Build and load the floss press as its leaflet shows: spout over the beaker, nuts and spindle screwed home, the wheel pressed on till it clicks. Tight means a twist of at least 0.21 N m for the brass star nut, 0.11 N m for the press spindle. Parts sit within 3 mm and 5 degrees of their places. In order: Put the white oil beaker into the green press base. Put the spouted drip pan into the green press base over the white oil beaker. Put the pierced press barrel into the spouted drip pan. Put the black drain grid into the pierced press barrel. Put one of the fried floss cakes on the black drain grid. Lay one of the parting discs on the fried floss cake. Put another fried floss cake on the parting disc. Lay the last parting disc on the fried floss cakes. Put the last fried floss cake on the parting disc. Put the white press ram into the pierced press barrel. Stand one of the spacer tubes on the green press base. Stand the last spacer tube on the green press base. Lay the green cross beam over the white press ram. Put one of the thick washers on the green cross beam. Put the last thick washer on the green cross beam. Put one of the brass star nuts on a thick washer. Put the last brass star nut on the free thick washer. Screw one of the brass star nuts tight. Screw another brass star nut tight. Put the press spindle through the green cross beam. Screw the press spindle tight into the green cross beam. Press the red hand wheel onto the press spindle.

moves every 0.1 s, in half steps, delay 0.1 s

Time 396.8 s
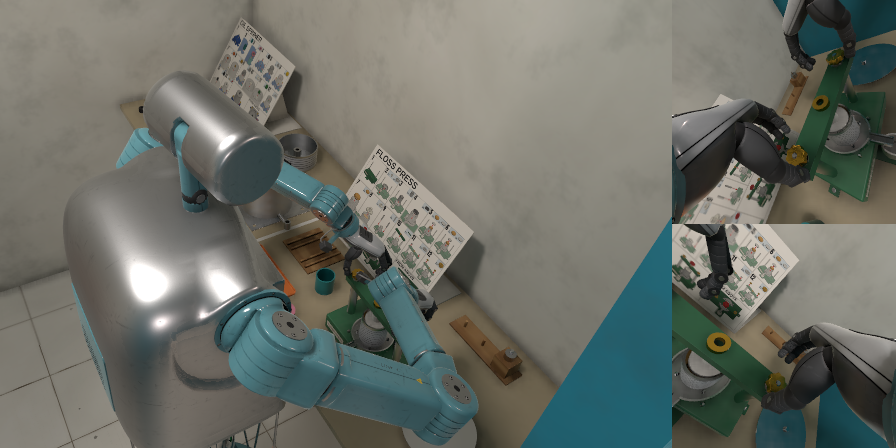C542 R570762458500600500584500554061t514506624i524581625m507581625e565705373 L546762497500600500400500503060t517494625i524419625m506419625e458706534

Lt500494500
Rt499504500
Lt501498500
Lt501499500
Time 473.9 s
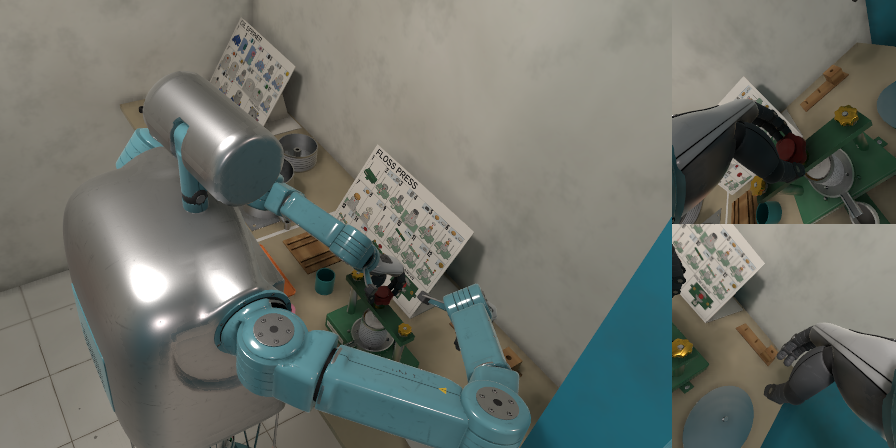C542 R596741436500600500572500569043t515518624i524576626m506576626e570673349 L556757476502600500416501446046t515486624i524426625m505425625e480713512

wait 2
L500502500
L500500500
hold
L500498500
hold
L500496500
L500494500
hold
L500494500
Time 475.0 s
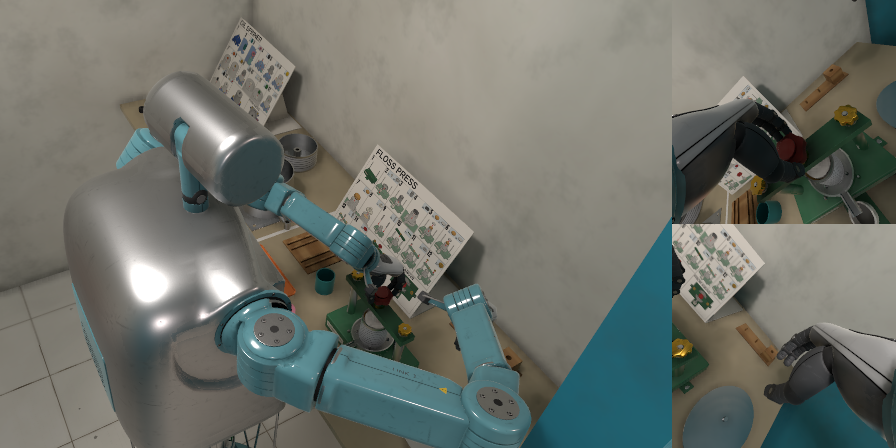C542 R596741436500600499572500569043t515518624i524576626m506576626e570673349 L556757476501600500416501446046t515486624i524426625m505425625e480713512

hold
hold
L500500500
hold
hold
hold
L500500500
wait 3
Lt502478496i498511498m501511497
Lt501494500i499503500m500503500
Lt500501500i500499500m500499500
Lt500501500i500499500m499499500
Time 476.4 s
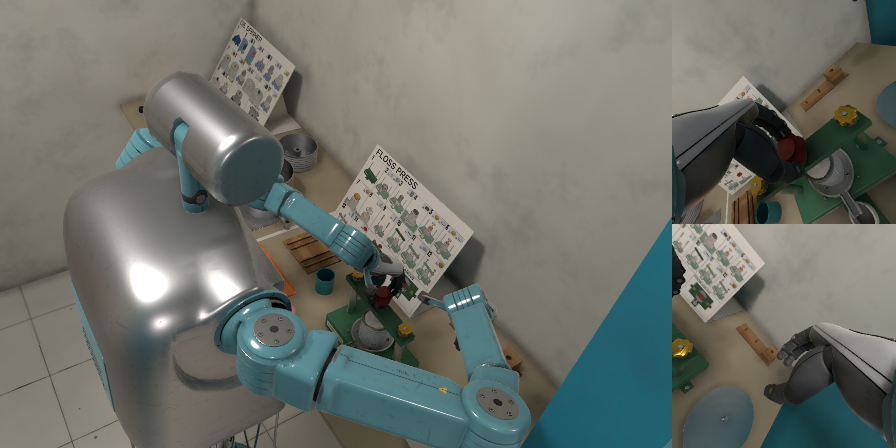C542 R596741436500600499572500569043t515518624i524576626m506576626e570673349 L556757476501600500416501446048t515488624i524425626m506424625e480714512

Lt500501500i500498500m500498500
Lt500502500i500498500m500498500
Lt500505500i500493500m500494500
Lt500503500
Lt501500500m501496500
hold
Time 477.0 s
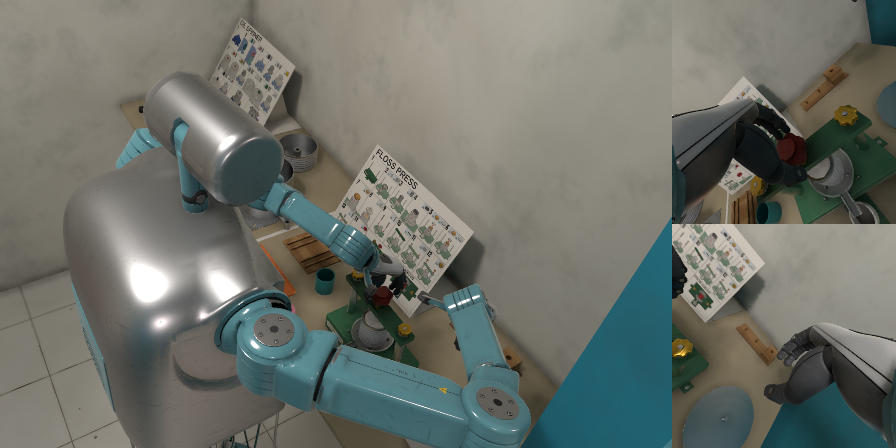C542 R596741436500600499572500569043t515518624i524576626m506576626e570673349 L556757476501600500416501446059t515492624i524418626m505418625e480714512

L500496500t500498500
L500480500
L497460503500502500500t500499500
L484444514501506502500
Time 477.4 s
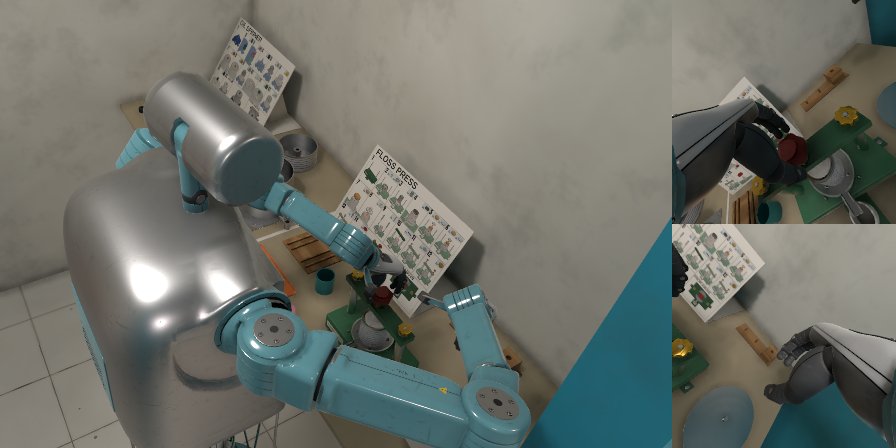C542 R596741436500600499572500569043t515518624i524576626m506576626e570673349 L556756476502600500416501446059t515491624i524417626m506417625e480713512

L467440528501508502500
L445444549499512503500
L426454564499514503500e430474578
L418464572501516502500e414470581
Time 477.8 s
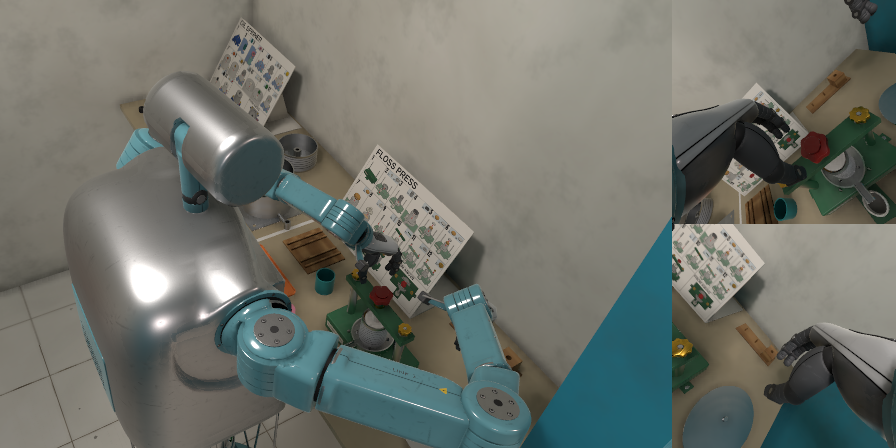C542 R596741436500600500572500569043t515518624i524576626m506576626e570673349 L549744482501600500413501451058t515490624i524417626m507417625e476709521

L418470570501516502500
L427474562499516503500
L440480551499516503500
L459486536499514503500
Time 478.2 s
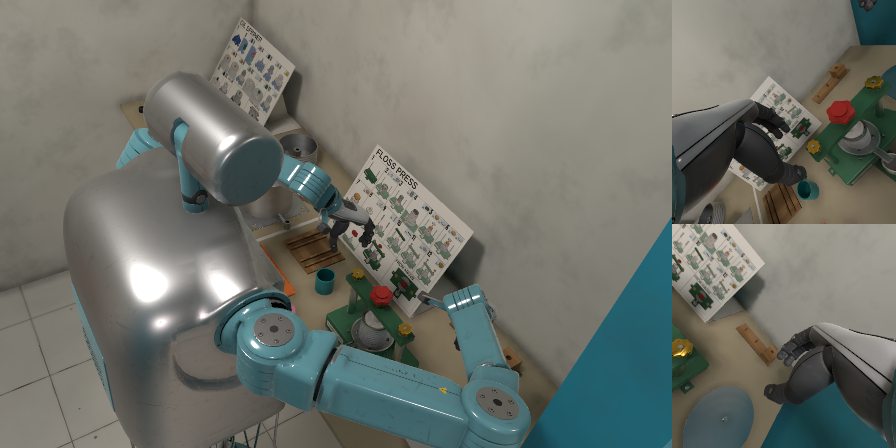C542 R596741436500600500572500569043t515518624i524576626m506576626e570673348 L533737496500600500408501461058t515490624i524417626m507417625e457703536

L475492522498510501500
L489496509
L497500503500502500500
hold
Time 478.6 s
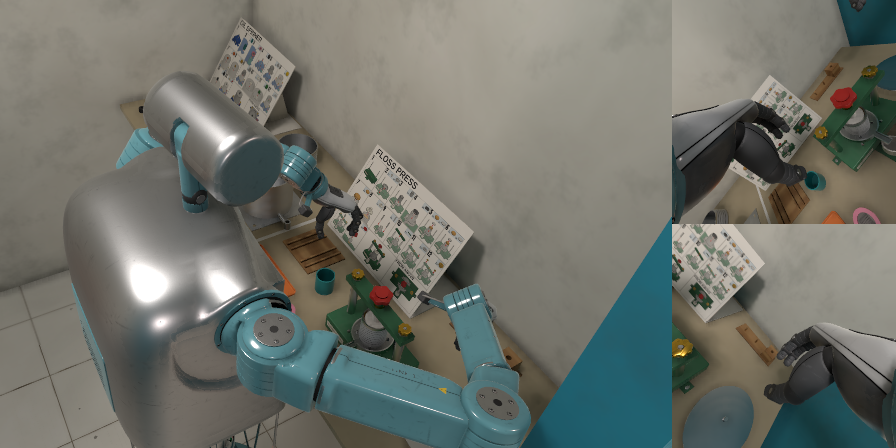C542 R596741436500600500572500569043t515518624i524576626m506576626e570673348 L527735502500600500405500469058t515490624i524417626m507417625e447700540

hold
L500500500
hold
hold
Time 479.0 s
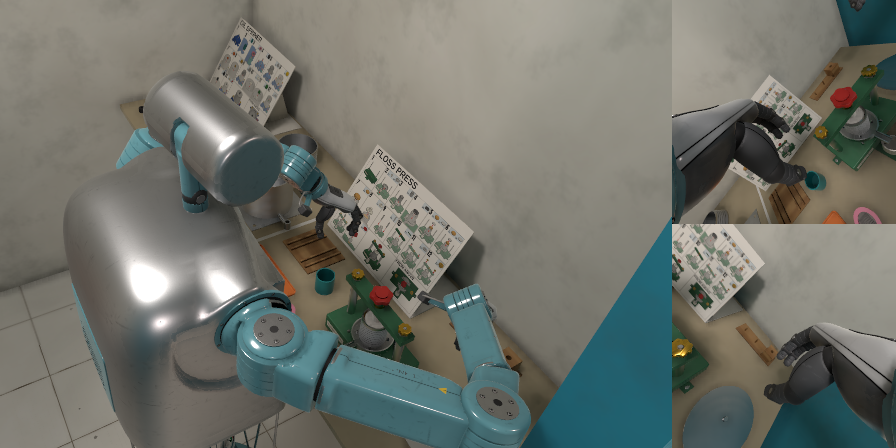C542 R596741436500600499572500569043t515518624i524576626m506576626e570673349 L527735502500600500405500469058t515490624i524417626m507417625e447700541

hold
hold
hold
hold
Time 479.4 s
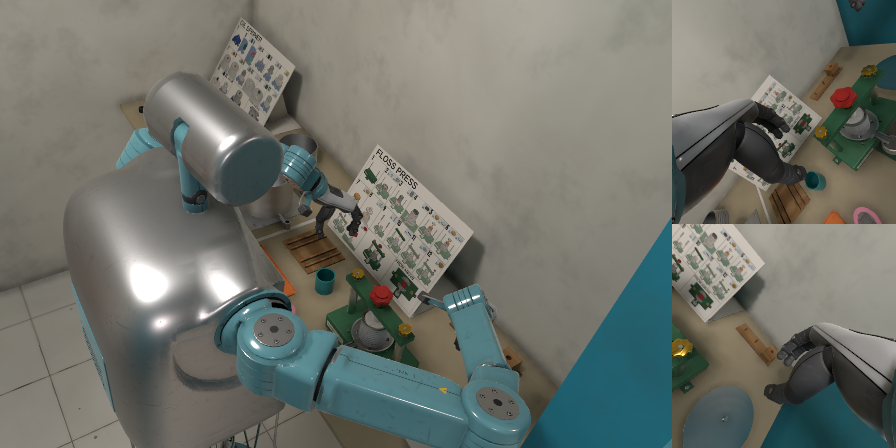C542 R596741436500600499572500569043t515518624i524576626m506576626e570673349 L527735502500600500405500469058t515490624i524417626m507417625e447699541

done
